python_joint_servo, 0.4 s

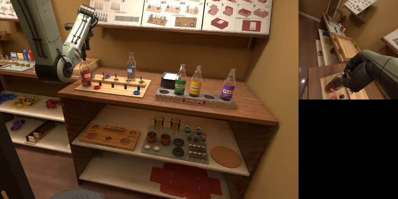R joints -35 3 125 24 -95 -31, 383 334 202, 1 4 -100, 26 97 4, 17, tips 19 36 148, 31 72 150, 7 73 149, -13 49 72. Torso joints 787. Base. Camera -76 -617 439, 66 60 -45, 69 -72 4
arm.servo_j([-0.610, 0.050, 2.180, 0.424, -1.662, -0.534])
arm.gripper.move(0.017)
arm.move_thumb(0.019, 0.036, 0.148)
arm.move_index(0.031, 0.072, 0.150)
arm.move_middle(0.007, 0.073, 0.149)
arm.move_ring(-0.013, 0.049, 0.072)
torso.move(0.787)
base.move(0.000, 0.000, 0.000)

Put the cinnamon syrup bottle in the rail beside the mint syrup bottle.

arm.servo_j([-0.611, 0.065, 2.231, 0.393, -1.705, -0.466])
arm.gripper.move(0.003)
arm.move_thumb(0.021, 0.055, 0.143)
arm.move_index(0.029, 0.062, 0.146)
arm.move_middle(0.007, 0.064, 0.146)
arm.move_ring(-0.013, 0.050, 0.069)
